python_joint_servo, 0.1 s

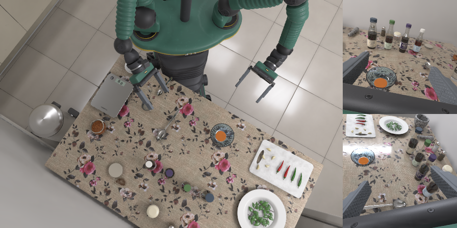R joints 15 -14 -10 146 79 39 35, 439 -191 1126, 71 38 -59, 67 -63 40, 110. L joints 51 37 7 130 80 73 13, 451 230 1020, 63 -74 -26, -76 -65 -1, 110. Torso joints 654. Base. Camera 759 -187 2224, -21 4 -98, 16 99 0
right.servo_j([0.266, -0.241, -0.174, 2.551, 1.376, 0.687, 0.613])
right.gripper.move(0.110)
left.servo_j([0.890, 0.645, 0.117, 2.273, 1.404, 1.273, 0.230])
left.gripper.move(0.110)
torso.move(0.654)
base.move(0.000, 0.000, 0.000)

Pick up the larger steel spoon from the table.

right.servo_j([0.265, -0.234, -0.170, 2.548, 1.375, 0.678, 0.624])
